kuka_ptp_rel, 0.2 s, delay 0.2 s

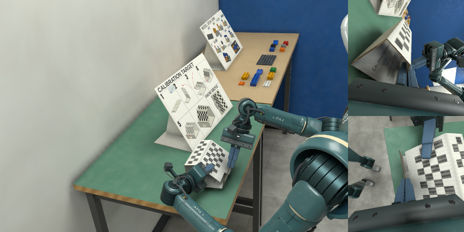R joints 50 -4 -41 72 -127 95 -75, 492 91 62, -7 45 -89, 83 52 20, 1. L joints 19 20 3 83 -85 82 -20, 512 173 75, 27 -94 -20, -50 -31 81, 1. Torso joints 422. Base. Camera -270 793 844, 74 -47 -48, -58 -81 -10

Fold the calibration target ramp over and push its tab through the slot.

R: PTP_REL {A1 5.40, A2 -3.98, A3 -0.07, A4 -12.22, A5 2.04, A6 2.86, A7 -1.09}
R: GRIP(0.5)
L: PTP_REL {A1 0.26, A2 0.06, A3 -0.04, A4 -0.22, A5 0.02, A6 0.06, A7 0.01}
L: GRIP(0.0)
